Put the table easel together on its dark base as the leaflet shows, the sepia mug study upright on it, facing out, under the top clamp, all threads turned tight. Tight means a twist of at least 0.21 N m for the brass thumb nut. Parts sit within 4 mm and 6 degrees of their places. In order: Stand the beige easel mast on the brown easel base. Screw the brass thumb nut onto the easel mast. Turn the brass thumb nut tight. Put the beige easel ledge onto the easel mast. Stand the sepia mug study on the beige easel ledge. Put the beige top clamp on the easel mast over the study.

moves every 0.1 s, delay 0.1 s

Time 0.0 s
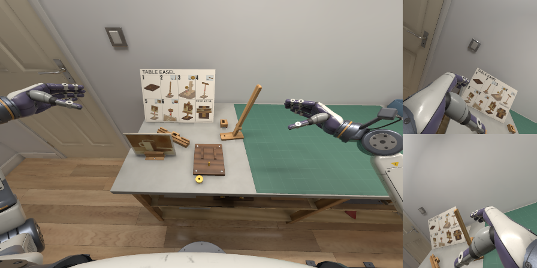C547 R577572347409529529524478595096t515488623i521606624m504606625r487607622l472604602e625597235 L397555348581538544547504412096t515512623i521394624m504394625r487393622l472396602e380606256

hold
R500498500 L500497500
R500491500e500491500 L500491500e500491500
R500482500e500482500 L500482500e500482500
R500474500e501475500 L500475500e499475500
R500473499e502475501 L500473499e498475501
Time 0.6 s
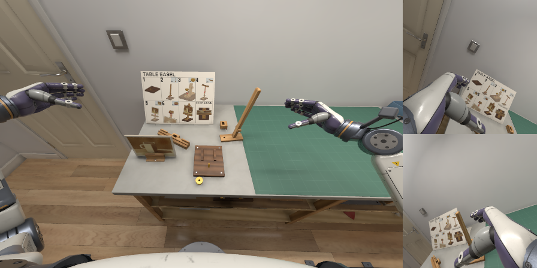C547 R577571347409529529524478595096t515488623i521606624m504606625r487607622l472604602e625598235 L397555348581538544547504412096t515512623i521394624m504394625r487393622l472396602e380607257

R500475500e501477501 L500475500e499476501
R500478500e500478500 L500478500e500478501
R500479500e500479500 L500479501e501479500
R500482500e499480499 L500482500e502481499
R500489500e497486499 L500489500e503486497
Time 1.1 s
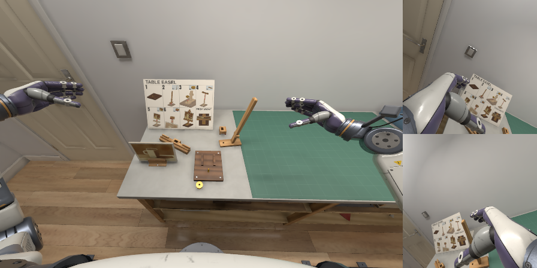C547 R577570347409529529524478595096t515488623i521606624m504606625r487607622l472604602e625598235 L397554348581538544547504412096t515512623i521394624m504394625r487393622l472396602e379606257

R500496500
hold
hold
L500499500
hold
B500501499
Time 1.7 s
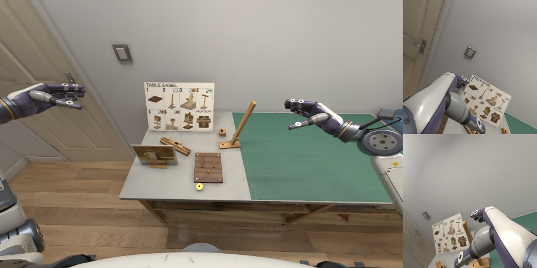C547 R577572347409529529524478595096t515488623i521606624m504606625r487607622l472604602e625598234 L397556348581538544547504412096t515512623i521394624m504394625r487393622l472396602e380606256

B500509494
B500524485
B500539475
B499550469
B497553467
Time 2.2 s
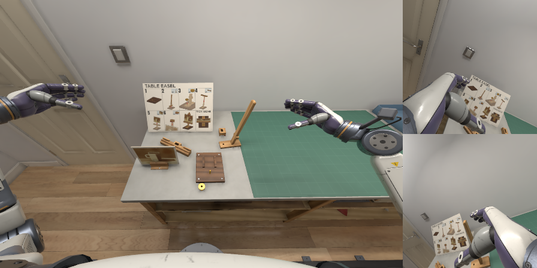C547 R577572347409528529524478595096t515488623i521606624m504606625r487607622l472604602e623598235 L397555348581539544547504412096t515512623i521394624m504394625r487393622l472396602e379606256

B497548470
B497536476
B497521486
hold
hold
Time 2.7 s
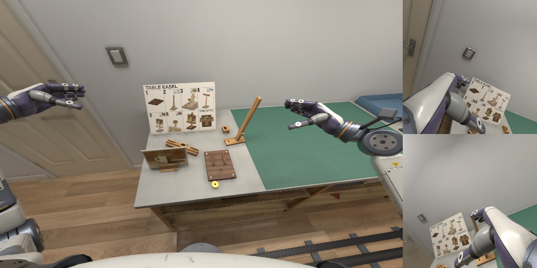C547 R578572347409529529524478595096t515488623i521606624m504606625r487607622l472604602e626598234 L397556348581538544547504412096t515512623i521394624m504394625r487393622l472396602e381606256

hold
hold
hold
hold
hold
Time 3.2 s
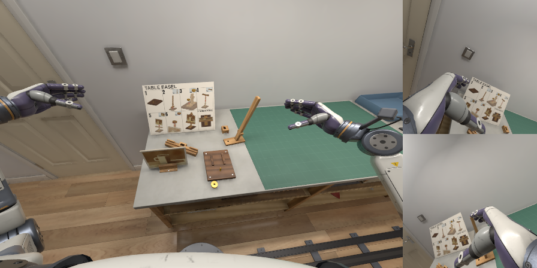C547 R577572347409529529524478595096t515488623i521606624m504606625r487607622l472604602e625598234 L397556348581538544547504412096t515512623i521394624m504394625r487393622l472396602e380606256

hold
R499505503498503500500t500504501i500496501m500495500r500495500l500497502 L511505500500501503500
R496510506495507499500t500512501i500488501m500488500r500488500l500491505 L521512500500502506500
R494516509492511498500i500486501m500488500r500488500 L532519500500504509500
R494520511491514497500t500512500i500489500m500488500r500488500l501491504 L540522501501505511500
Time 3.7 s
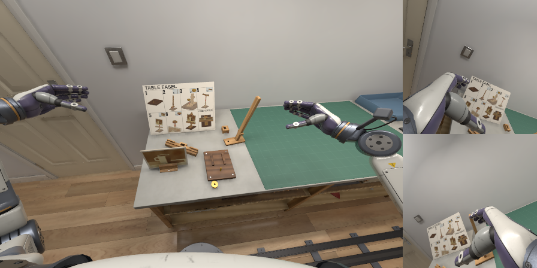C547 R577574348410530532528481594091t515493624i521599626m504600625r488601622l472601604e626595234 L401558348580541543545506411096t515512623i521394624m504394625r487393622l472396602e381607256

R493523510490515497500t500512500i500489500m500488500r500488500l501490503 L545525501501505512500
R492523510490515498500t500513500i500489500m500488500r500488500l500490502 L545526501500505512500
R493523511490515498500t500513500i500489500m500488500r500488500l500487501 L545526500500506512500
R493523512490516498500t500503500i500499500m500499500r500495500l500494500 L546526500500506512500
R494524512489517498500t501514498i500494499m500497499r500495500l500495500 L547526501501505512500
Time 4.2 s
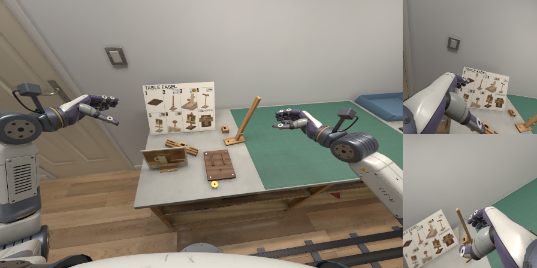C547 R574586354422541547550495587052t515513624i521580626m504581625r488581622l473583609e628592236 L422571348573557537535514407096t515512623i521394624m504394625r487393622l472396602e384611254

R494524511489517498500t500503500i500496500m500495500l500497500 L546526501501505512500
R493524511490516498500t500502500m500495500 L546526500500506513500e512507511
R493524512490515498500t500501500i500498500m500499500 L546526500500506513500e514507514
R492524513489515498500t500499500i500499500m500499500 L546525501501505512500
R491523514489516498500 L546526500501505512500
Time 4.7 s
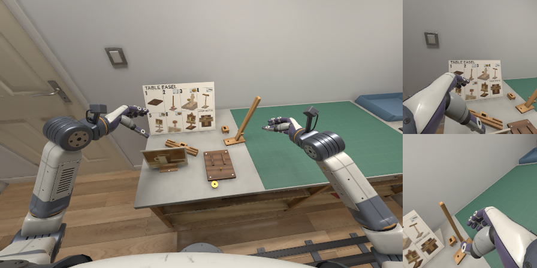C547 R571598360438552558572508569040t515520624i521575626m504576625r488576622l473577609e616608247 L446585348562572530522521405096t515512623i521394624m504394625r487393622l472396602e389614258

R489520515489515499500e491498534 L543524500500505511500
R489518515490514499500e516469538 L538521500500504510500
R492518516490515498500e520458542 L530517500500503508500
R494519517489516499500e504469543 L521512500500503506500
R490516518489515500500e487484542 L511506500
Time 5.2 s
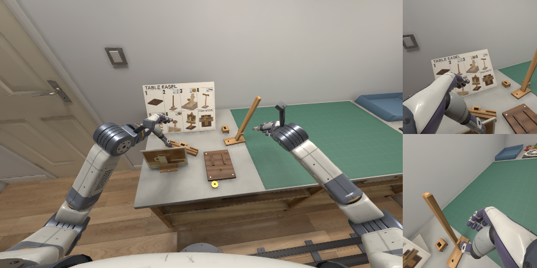C547 R567609368456565562588516545040t515519624i521574626m504575625r488576622l473577609e614602265 L466597348550582527510525404096t515512623i521394624m504394625r487393622l472396602e398617266

R487513519490513499500e478494539
R488510518493509499500e479497531 L500501500500500500500
R491509515496505500500e485497521
R495506509498502500500e492498511
Re497499504
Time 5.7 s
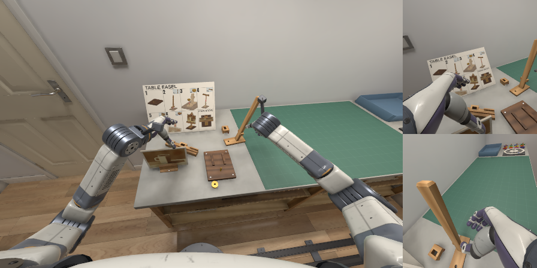C547 R562616377468574560595521525040t515519624i521574626m504575625r488576622l473577609e607597282 L468599348548584526508525404096t515512623i521394624m504394625r487393622l472396602e400618267

hold
R500500500
hold
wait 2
R497502505t500504500i500494500m500495500r500495500l500496500
R494505510e495497508
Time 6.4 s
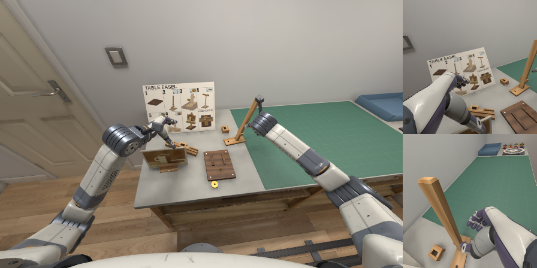C547 R562617378469574560595521524040t515519624i521574626m504575625r488576622l473577609e606597283 L468599348548584526508525404096t515512623i521394624m504394625r487393622l472396602e400618267

R492507513t500504500i500494500m500495500r500495500l500496500e494496510
R493507513t500503500i500494500m500495500r500495500l500496500e494496510
R493507512t500503500i500494500m500495500r500495500l500496500e493497509
R494506511t500503500i500494500m500495500r500495500l500495500e494497508
R495505510t500504500i500494500m500495500r500495500l500495500e494498507
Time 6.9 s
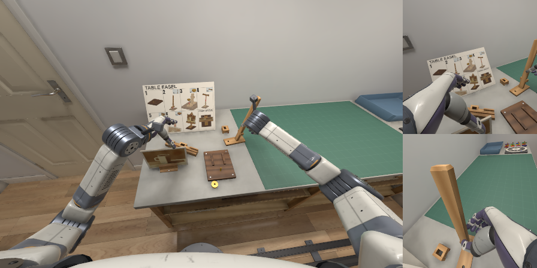C547 R558620384469574559595521524025t515525624i521563626m504566625r488567622l473570609e603596287 L468599348548584526508525404096t515512623i521394624m504394625r487393622l472396602e400618267

R496504508i500494500m500495500r500495500l500495500e495499506
R498503505t499504500i500494500m500495500r500495500l500494500e497499503
Rt499504500i500499499m500495500r500494500l500494500
Rt500504500m500495500r500494500l500494500
Rt500499500m500495500r500494500l500494500
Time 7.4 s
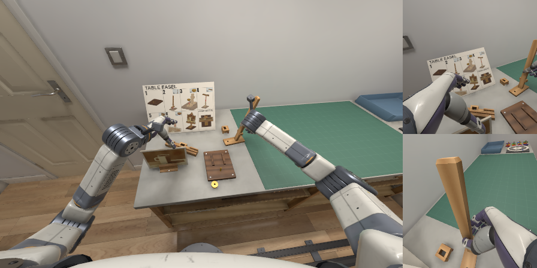C547 R557622387469574560595521524013t515530624i521557625m504558625r488558622l472561610e600595290 L468599348548584526508525404096t515512623i521394624m504394625r487393622l472396602e400618267

Rt500501500m500499500r500495500l500494500
R500500500t501508498i500497499m500499498
Rt501515496i500494498m500498498
Rt501518495i499492498m500496498
Rt501515495m500494498
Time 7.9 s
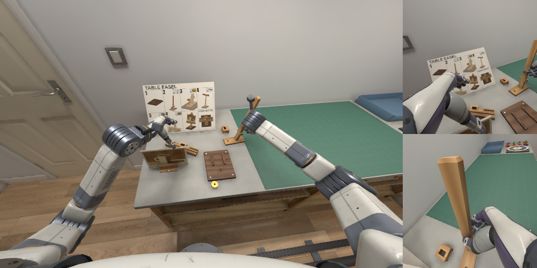C547 R557622387469574560595521524009t515533624i521557625m504558625r488552622l472554610e600595290 L468599348548584526508525404096t515512623i521394624m504394625r487393622l472396602e400618267

Rt501515495i499491497r500499500
Rm501493497
Ri500491497
hold
R500495500500499500500
R499487499500497500500e509486503
